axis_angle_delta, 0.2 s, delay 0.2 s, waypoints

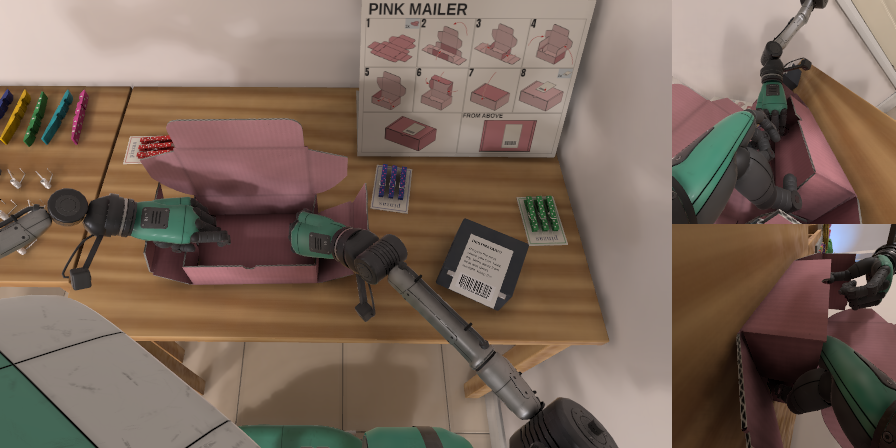R 523 -95 23, 72 4 -69, -3 100 3, 0, tips 13 40 123, 18 52 125, 4 51 125, -10 43 56, -22 42 51. L 459 79 77, 15 -36 -92, 4 93 -36, 30, tips 16 -16 107, 16 -79 108, 6 -43 75, -10 -40 67, -21 -39 60. Base. Camera 110 -143 781, 49 0 -87, 0 -100 0

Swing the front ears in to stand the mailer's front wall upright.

right position: 0.4 -0.1 -0.8; rotation: -0.20 -0.93 -0.29 10.3; thumb: 0.6 2.8 -1.4; index: 0.1 -1.6 -0.7; middle: 0.0 -1.4 -0.8; ring: 0.0 0.0 0.0; little: 0.1 -0.1 0.1
left position: 0.2 0.3 -0.4; rotation: -0.56 0.69 -0.46 0.9; gripper: 3.4; thumb: 0.1 0.5 0.0; index: 0.0 0.0 0.0; middle: 0.0 0.0 0.0; ring: 0.0 0.0 0.0; little: 0.0 0.0 -0.1
base: 0.0 0.0 0.0
